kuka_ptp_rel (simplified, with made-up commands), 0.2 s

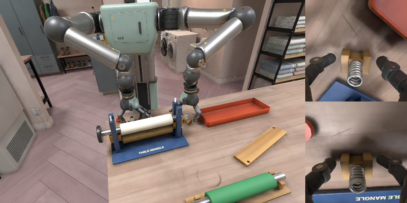R joints 94 1 -120 99 -59 -1 74, 421 32 25, 0 1 -100, -38 92 1, 60, tips 0 -39 144, 23 101 130, 0 38 147, -23 101 131. L joints 96 64 -124 123 -64 -13 19, 381 326 34, 0 0 -100, 59 81 0, 60, tips 0 40 145, 23 -101 130, 0 -38 146, -23 -98 133. Torso joints 855. Base. Camera 1071 243 544, -85 -12 -52, -11 99 -5

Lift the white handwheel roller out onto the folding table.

R: GRIP(60.1)
R: SET_index({index_x 0.0, index_y 0.8, index_z -1.6})
R: SET_ring({ring_x 0.0, ring_y 0.8, ring_z -1.4})
L: PTP_REL {A1 1.08, A2 0.53, A3 0.65, A4 0.87, A5 -1.43, A6 0.82, A7 0.58}
L: GRIP(60.3)
